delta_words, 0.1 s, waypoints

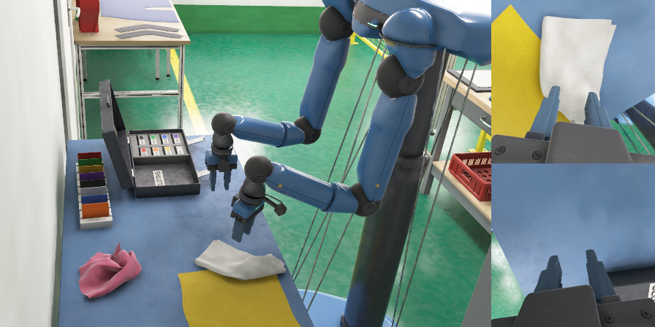R -5 1006 1593, 0 100 0, -97 0 -25, 35. L 66 981 1313, -12 99 8, 54 0 84, 35. Base. Camera 1102, 4 50 87, 100 -8 0

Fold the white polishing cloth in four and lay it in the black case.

R right 1 near 4 cw 3 L left 8 near 1 cw 5 B500500500
